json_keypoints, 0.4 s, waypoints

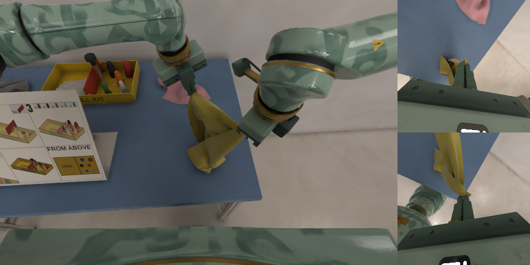R 328 -127 254, 20 -5 -98, 71 -68 18, 2. L 484 22 238, 17 -21 -96, 40 -88 26, 2. Base. Head 0 57. Camera 110 -1 593, 54 0 -84, 0 -100 0
{"right": {"points": [304.7, -120.6, 371.4, 320.4, -119.4, 251.9, 335.8, -134.2, 255.8]}, "left": {"points": [464.0, 46.5, 353.2, 488.2, 11.8, 240.4, 479.5, 31.2, 234.7]}, "base": [0.0, 0.0, 0.000], "head": [-0.001, 0.998]}

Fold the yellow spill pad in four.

{"right": {"points": [333.5, -110.8, 404.4, 360.2, -115.5, 287.1, 376.5, -125.7, 292.9]}, "left": {"points": [459.7, 91.2, 391.0, 496.6, 55.3, 282.2, 484.2, 69.3, 275.2]}}
